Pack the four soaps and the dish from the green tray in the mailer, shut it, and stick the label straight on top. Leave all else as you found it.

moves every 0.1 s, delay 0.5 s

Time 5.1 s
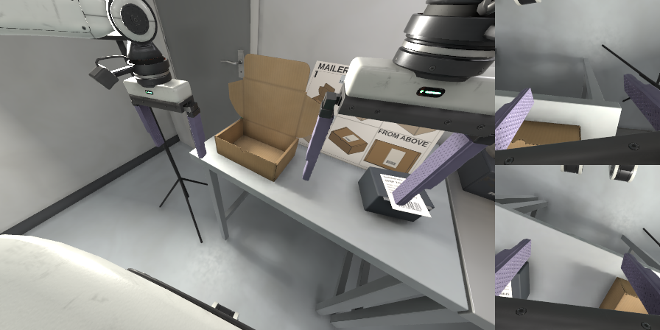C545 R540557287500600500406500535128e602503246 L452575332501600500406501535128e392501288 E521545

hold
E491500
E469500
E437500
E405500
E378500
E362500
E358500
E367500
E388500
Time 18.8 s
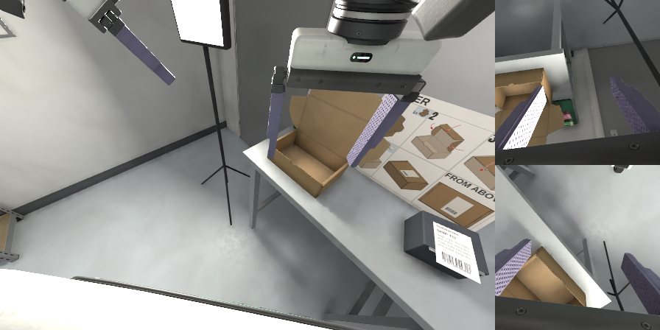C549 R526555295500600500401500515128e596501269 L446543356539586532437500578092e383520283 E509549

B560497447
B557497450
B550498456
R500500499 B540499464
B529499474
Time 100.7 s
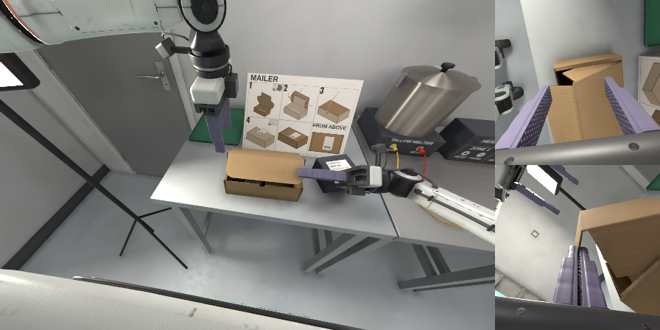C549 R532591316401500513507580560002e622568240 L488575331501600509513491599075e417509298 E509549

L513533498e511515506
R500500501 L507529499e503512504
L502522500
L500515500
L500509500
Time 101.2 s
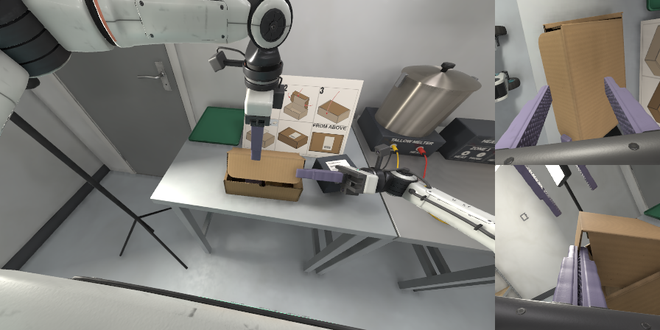C549 R532593317401500513510562578002e621570241 L507583328500600509513491599075e434511302 E509549

hold
hold
hold
R500500501501500500510
hold
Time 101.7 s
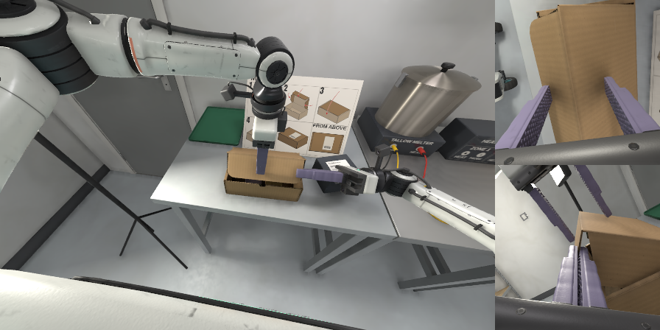C549 R532593317401500513510562578002e621570241 L509594328501600509513491599075e436516303 E509549

hold
R500500500500501500500
hold
R500500500
R507500499
R520500498
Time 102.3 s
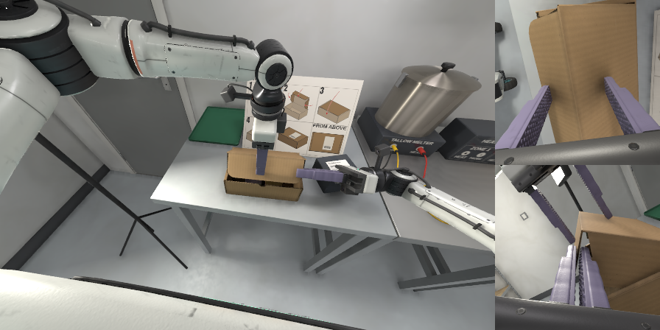C549 R532593318401500513510562578012e621570241 L509594328501600509513491599075e436516304 E509549

R529500498498501500500
R530499501493503501500
R524498507486507501500e509488491
R514496514480510502500e509486492
R508495518476512502500
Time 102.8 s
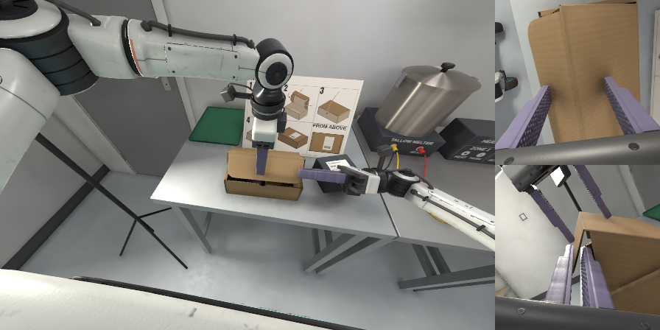C549 R535593317401500514511562578012e621570240 L509594328501600509513491599075e436516304 E509549

R507496519474513502500
R507496518474514502500
R507497518475514502500
R507498518475514502500
R506498518474513502500
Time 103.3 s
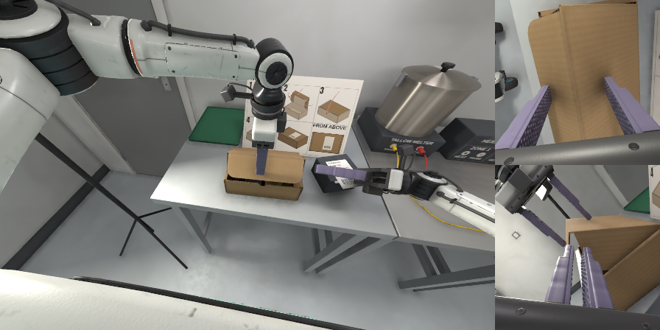C549 R547591322404504527519582554012e626563234 L509594328501600509513491599075e436516304 E509549

R502499519474513502500
R499502520474514502500
R495504521474514502500
R491505522474513502500
R488507524474513502500e490471532
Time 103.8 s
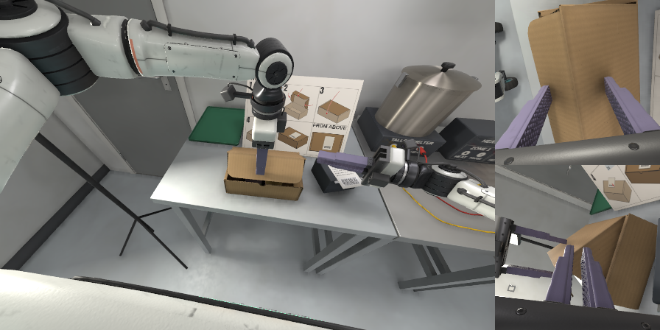C549 R550590331412517545523597509012e629557232 L509594328501600509513491599075e436516304 E509549

R486508524474514501500
R485508524474514501500
R485509524474514502500
R485508523474514502500
R485508523474514501500
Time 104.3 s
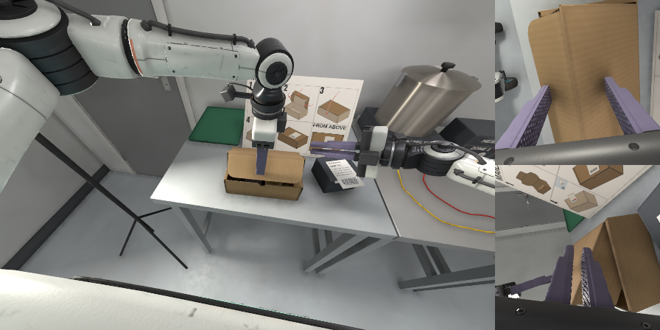C549 R547592344424540552513587452012e627543243 L509594328501600509513491599075e436516304 E509549

R484508522474513501500
R484508521474513502500
R481511519477513502500e459498530
R477515516481511501500e461507526
R472521511488507500500
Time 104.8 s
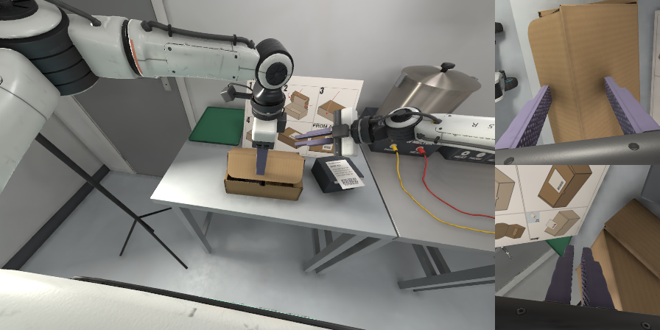C549 R539596355434560546496558418012e616529260 L509594328501600509513491599075e436516304 E509549

R468526508495503500500
R467528505
R469527501
R476521497
R487512494
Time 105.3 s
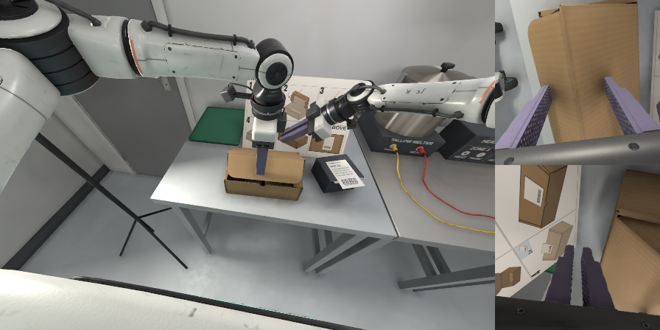C549 R528602365441575530475519405012e593524278 L509594328501600509513491599075e436516304 E509549

R495504495
R498503495
hold
hold
L501503503
